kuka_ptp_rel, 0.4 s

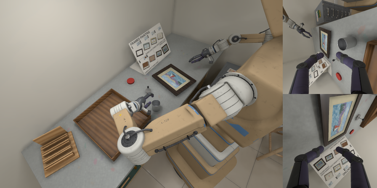R joints 45 49 -64 92 -32 -8 25, 499 -195 130, 50 58 -64, -7 77 64, 32, tips 0 -25 146, 0 24 147. L joints 25 74 -46 95 -42 35 33, 357 310 171, 24 -81 -53, -14 51 -85, 33, tips 0 25 146, 0 -24 146. Torso joints 555. Base. Camera -63 590 872, 55 -29 -78, -54 -84 -7

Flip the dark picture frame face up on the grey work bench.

R: PTP_REL {A1 0.78, A2 2.95, A3 1.49, A4 5.07, A5 -2.36, A6 -1.12, A7 3.16}
R: GRIP(31.8)
L: PTP_REL {A1 0.08, A2 -0.06, A3 -0.03, A4 -0.08, A5 -0.08, A6 0.00, A7 -0.02}
L: GRIP(32.7)
